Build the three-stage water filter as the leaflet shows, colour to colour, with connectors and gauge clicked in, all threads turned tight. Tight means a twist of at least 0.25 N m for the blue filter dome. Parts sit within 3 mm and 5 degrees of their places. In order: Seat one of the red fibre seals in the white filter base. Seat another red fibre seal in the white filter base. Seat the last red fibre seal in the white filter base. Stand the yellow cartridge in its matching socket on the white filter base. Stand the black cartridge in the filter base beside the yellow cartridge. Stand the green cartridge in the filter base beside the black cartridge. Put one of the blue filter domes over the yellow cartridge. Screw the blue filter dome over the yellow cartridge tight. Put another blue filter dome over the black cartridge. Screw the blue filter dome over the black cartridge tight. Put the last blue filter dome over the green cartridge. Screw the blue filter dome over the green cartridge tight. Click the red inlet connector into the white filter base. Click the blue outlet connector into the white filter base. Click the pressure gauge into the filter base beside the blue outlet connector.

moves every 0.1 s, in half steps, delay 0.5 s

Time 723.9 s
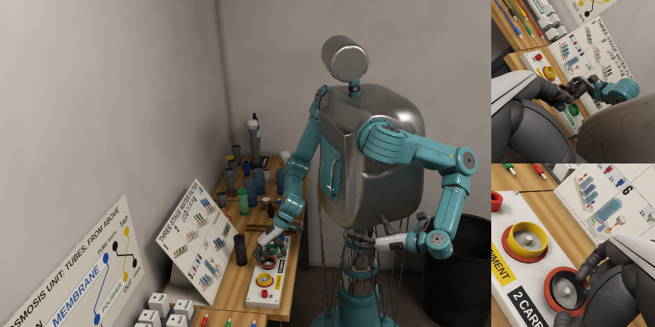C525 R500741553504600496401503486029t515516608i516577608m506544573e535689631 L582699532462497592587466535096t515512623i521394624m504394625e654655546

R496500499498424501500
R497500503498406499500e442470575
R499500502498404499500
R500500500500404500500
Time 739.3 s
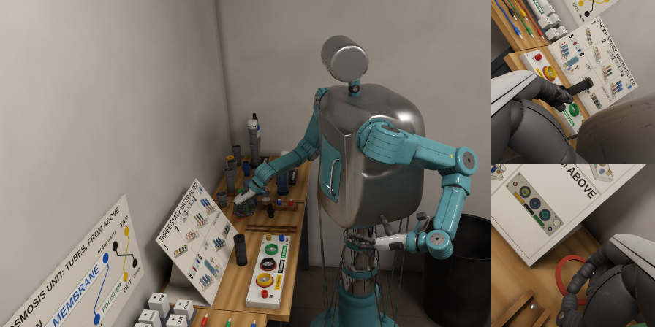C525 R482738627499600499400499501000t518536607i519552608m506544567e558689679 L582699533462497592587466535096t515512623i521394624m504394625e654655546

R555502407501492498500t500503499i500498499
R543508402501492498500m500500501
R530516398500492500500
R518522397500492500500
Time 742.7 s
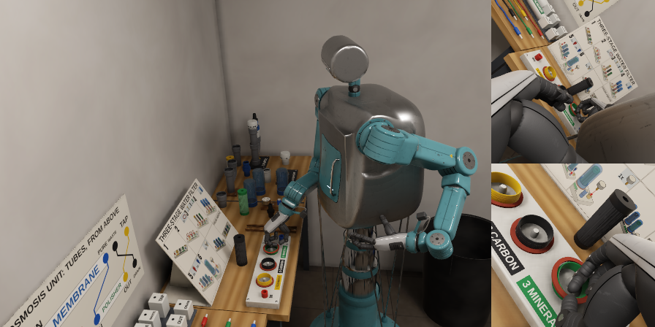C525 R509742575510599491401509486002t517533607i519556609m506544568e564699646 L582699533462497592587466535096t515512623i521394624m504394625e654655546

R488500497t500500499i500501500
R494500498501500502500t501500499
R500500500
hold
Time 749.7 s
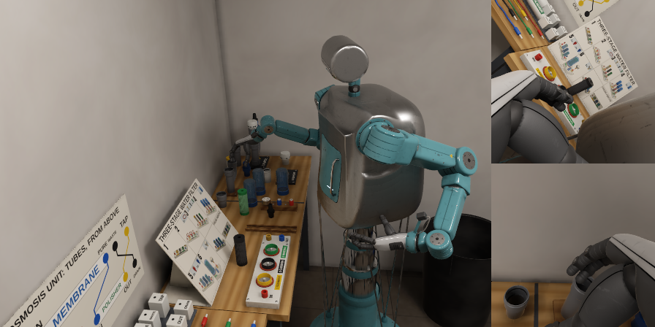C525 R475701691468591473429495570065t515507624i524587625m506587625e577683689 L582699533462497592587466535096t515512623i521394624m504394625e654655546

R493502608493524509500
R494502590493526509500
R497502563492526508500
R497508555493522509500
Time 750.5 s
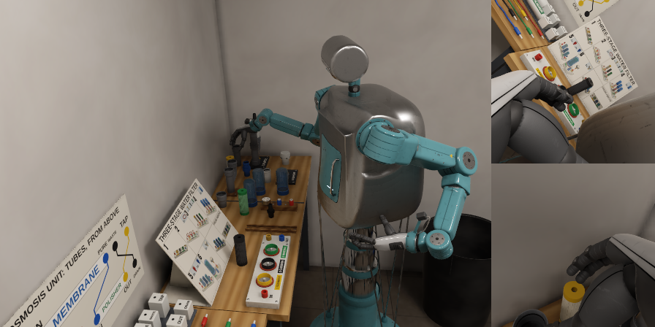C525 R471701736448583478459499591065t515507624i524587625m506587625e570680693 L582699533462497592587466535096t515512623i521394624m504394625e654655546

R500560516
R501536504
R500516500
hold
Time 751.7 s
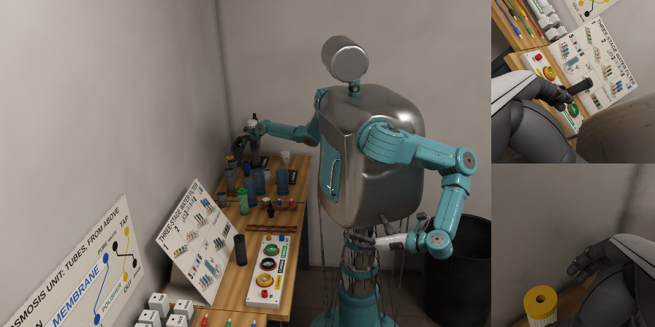C525 R468720752443580481469500595064t515507624i524586625m506587625e559679693 L582699532462497592587466535096t515512623i521394624m504394625e654655546

Rt500506500i500496500m500496500
R500500500t499500500i500499500m500499500
Rt500499500i500501500m500501500
hold
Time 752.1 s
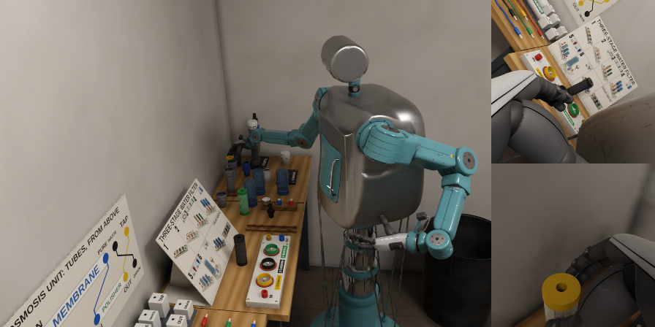C525 R462729750443580482469500595054t515512624i523581626m506582625e552679691 L582699532462497592587466535096t515512623i521394624m504394625e654655546

hold
Rt500506500i500494500m500494500
Rt500512500i500488500m500488500
Rt500512500i500488500m500488500
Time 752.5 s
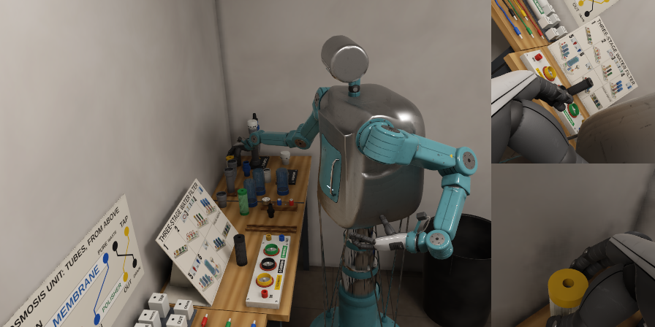C525 R461730750443580482469500595052t515514624i523580626m506581625e552679690 L582699532462497592587466535096t515512623i521394624m504394625e654655546

Rt500502500i500499500m500499500
Rt501511498i500497499m500497498
Rt502521495i499493498m500493497
Rt502525493i499489497m500489496
Ri499489497m500489496
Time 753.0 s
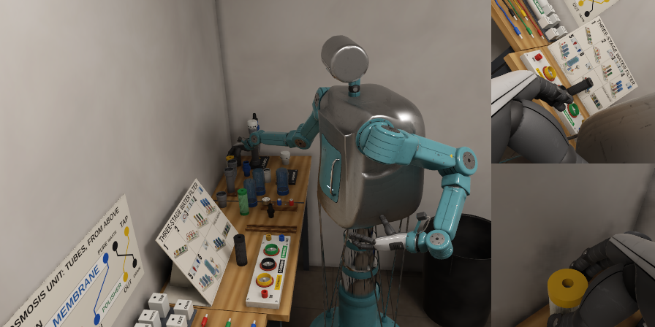C525 R461730750443580482469500595037t515520625i524572626m506573626e552679690 L582699532462497592587466535096t515512623i521394624m504394625e654655546

R500488500t501525493i498486497m499485496
R500466500
R500436500
R500412500e522490518
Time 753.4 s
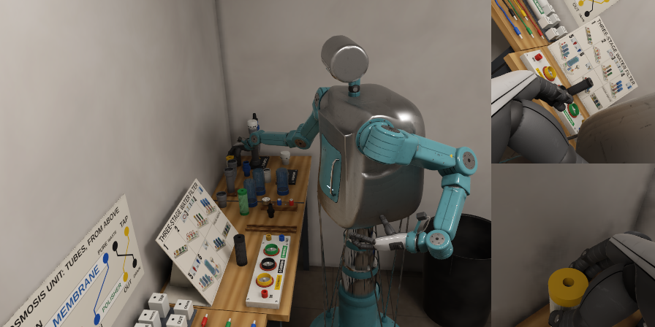C525 R461730750443580482469500595035t516523624i524572625m506573625e552679690 L582699533462497592587466535096t515512623i521394624m504394625e654655546

R499394502
R499388502
R500388500
R501388498
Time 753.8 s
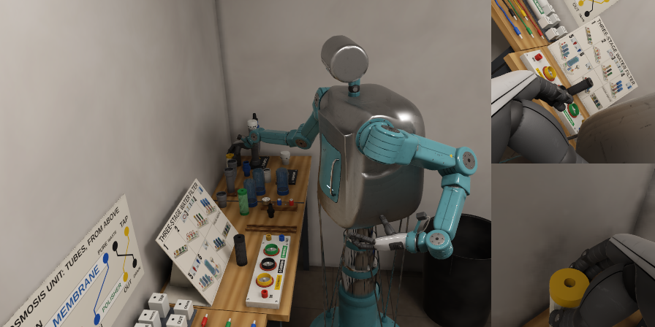C525 R461723750443580482470500595034t516522624i523571625m505572625e554679691 L582699533462497592587466535096t515512623i521394624m504394625e654655546

R500388494
R498392485
R499408465500498500500
R497428441500496500500
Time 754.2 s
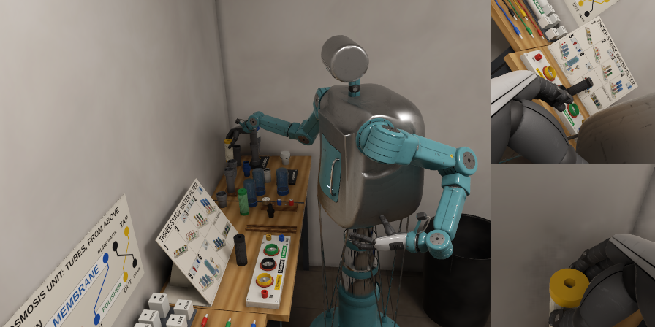C525 R461700750443580482470499595034t516522624i523571625m505572625e557675696 L582699533462497592587466535096t515512623i521394624m504394625e654655546

R497454418500490500500e506502502
R496476401501482498500
R496492393501478498500
R495498389498480499500
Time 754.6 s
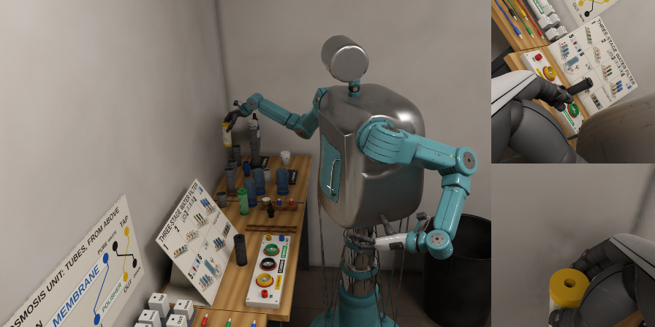C525 R461678746443580482469499595034t516522624i523571625m505572625e555670700 L582699533462497592587466535096t515512623i521394624m504394625e654655546

R496502387498484499500
R495500389500484500500
R495500389500484500500
R495500389498484499500e491510487
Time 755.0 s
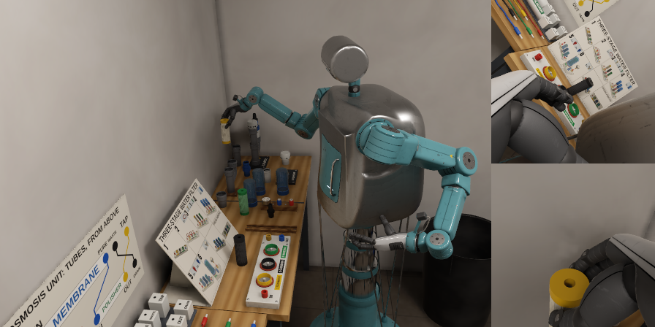C525 R460671727445581477460499591034t516522624i523571625m505572625e557672699 L582699533462497592587466535096t515512623i521394624m504394625e654655546

R495500389498484499500t500526492m501487496
R495500389500484500500
R495500389500484500500
R495498389501484498500
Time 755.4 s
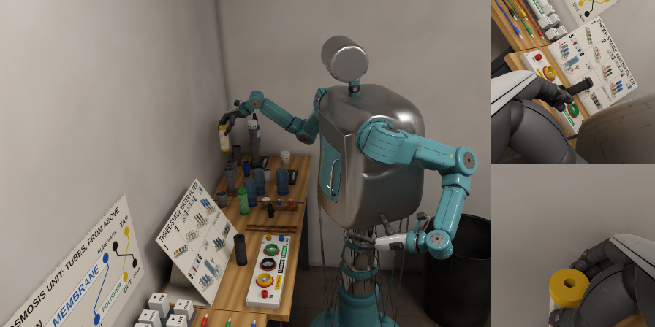C525 R460671703448581471449499586034t516522624i523571625m505572625e557677695 L582699533462497592587466535096t515512623i521394624m504394625e654655546

R495500389501484498500
R495500389498484499500
R495500389498484499500e459506468
R495498389500484500500
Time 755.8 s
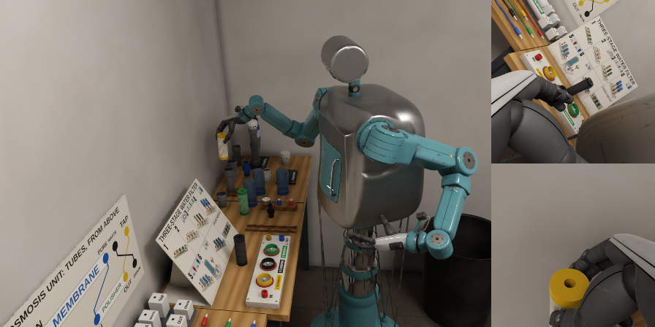C525 R459671679452581465440499580035t514522624i523571625m507573625e553679691 L582699533462497592587466535096t515512623i521394624m504394625e654655546

R495498389500484500500
R495500389500484500500
R495500389500484500500
R497500389501484498500
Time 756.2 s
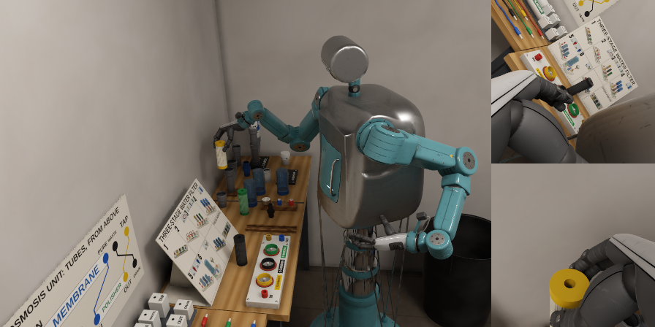C525 R458671655457581460432499573035t514522624i523571625m507573625e544681685 L582699533462497592587466535096t515512623i521394624m504394625e654655546

R497500389499484498500
R495500389498482499500e464498440
R500504388500482500500t503526492i499488497e470496442
R505510391500482500500e479500442
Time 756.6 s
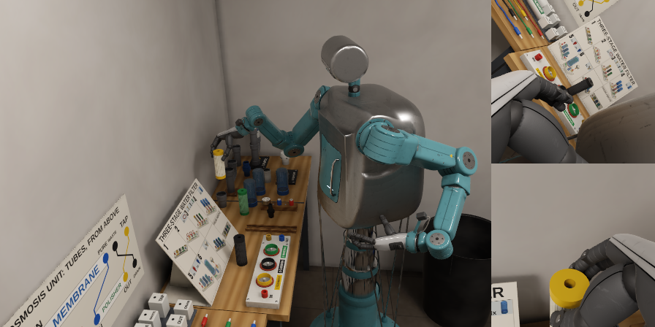C525 R458671631462581456424499565035t514522624i523571625m507573625e535682673 L582699533462497592587466535096t515512623i521394624m504394625e654655546

R515520394500482500500e491506444
R524530397500486500500e502512447
R535540404500488500500e504510462
R541550410500488500500e506508477
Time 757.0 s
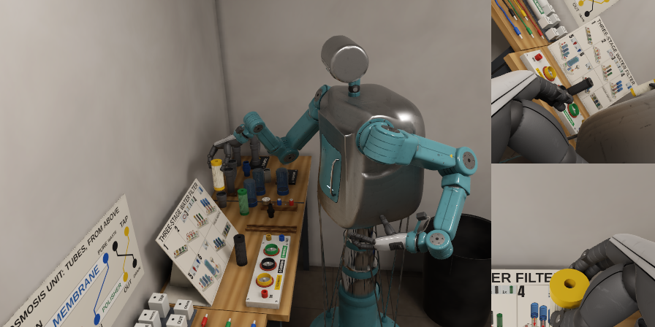C525 R458672607468582452416500555034t514522624i523571625m507573625e527682660 L582699532462497592587466535096t515512623i521394624m504394625e654655546

R546554415498488499500e504504485
R547556418498488499500e505504483
R549558418500488500500e513510475
R549558420500488500500e520514464
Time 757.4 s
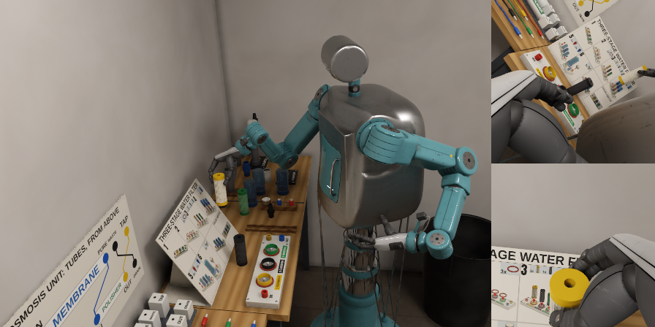C525 R463678585474582449411499546034t515522624i524571625m507573625e526684649 L582699532462497592587466535096t515512623i521394624m504394625e654655546

R549556418500488500500e526516459
R549556418501488498500e525514455
R549556418501488498500e525512455
R549558418500486500500e525510455
